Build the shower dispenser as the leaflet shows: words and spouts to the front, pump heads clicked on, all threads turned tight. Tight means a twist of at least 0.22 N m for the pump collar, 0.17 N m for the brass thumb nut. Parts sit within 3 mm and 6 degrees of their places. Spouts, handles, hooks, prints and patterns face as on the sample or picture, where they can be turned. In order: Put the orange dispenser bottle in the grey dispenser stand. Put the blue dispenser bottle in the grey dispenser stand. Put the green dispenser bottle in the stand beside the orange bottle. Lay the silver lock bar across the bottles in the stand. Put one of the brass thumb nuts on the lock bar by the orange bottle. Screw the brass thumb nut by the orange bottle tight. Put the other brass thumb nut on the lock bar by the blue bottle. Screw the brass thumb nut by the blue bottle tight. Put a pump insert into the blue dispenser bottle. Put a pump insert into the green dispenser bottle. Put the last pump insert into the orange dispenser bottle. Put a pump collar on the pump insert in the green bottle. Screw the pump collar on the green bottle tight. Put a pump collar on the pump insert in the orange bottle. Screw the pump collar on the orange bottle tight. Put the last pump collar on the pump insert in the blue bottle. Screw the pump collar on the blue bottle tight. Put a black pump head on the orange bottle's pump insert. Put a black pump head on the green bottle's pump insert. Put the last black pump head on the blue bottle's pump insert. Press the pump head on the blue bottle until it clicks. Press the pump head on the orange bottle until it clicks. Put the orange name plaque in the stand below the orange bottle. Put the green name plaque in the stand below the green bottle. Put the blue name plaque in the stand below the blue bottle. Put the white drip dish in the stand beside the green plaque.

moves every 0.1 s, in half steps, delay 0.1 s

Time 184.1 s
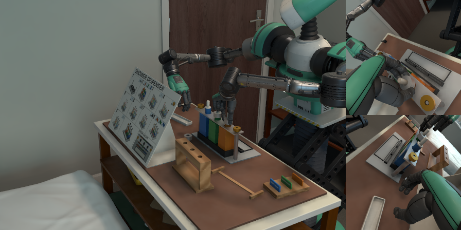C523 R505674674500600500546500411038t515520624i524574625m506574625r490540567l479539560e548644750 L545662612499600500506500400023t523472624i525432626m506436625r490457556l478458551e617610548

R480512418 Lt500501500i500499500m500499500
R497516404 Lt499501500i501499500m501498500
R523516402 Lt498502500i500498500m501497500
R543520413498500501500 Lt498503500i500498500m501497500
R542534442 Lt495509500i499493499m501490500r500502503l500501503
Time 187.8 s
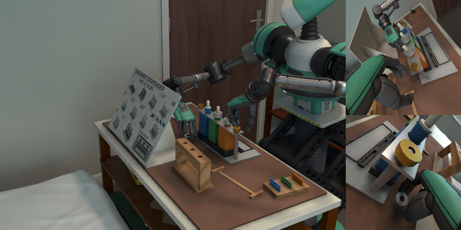C523 R510693645500600500547500412029t515525625i524569626m506569625r490540567l479539560e545656731 L554656586501600500560500420042t515482624i524425625m507425625r490460566l478461559e646608539

Rt500506498i500497499m500498499r500500499
Rt501518495i499493498m499494497r500500497l500500498
R500496500t503528491i498489497m499490496
R500470500500504500500t503528490i498487496m499488495r500500497l501500497
R502438499500508500500t503527491i498485496m500487495r500500497
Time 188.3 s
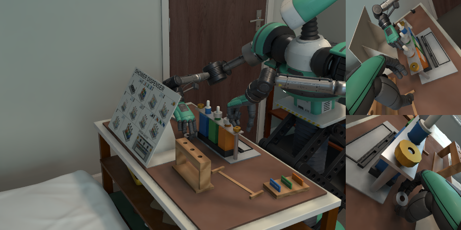C523 R510691645500600500546500411025t515528624i523568625m506567625r490540564l479539558e544655731 L554656586501600500560500420042t515482624i524425625m507425625r490460566l478461559e646608539

R503412501500512500500r500500497l501501497e487470511
R503402501500514500500r500500497e485466511
R506398500500516500500r500500497l500500498
R514398498500516500500r500500497l500500498
R525400494500516500500
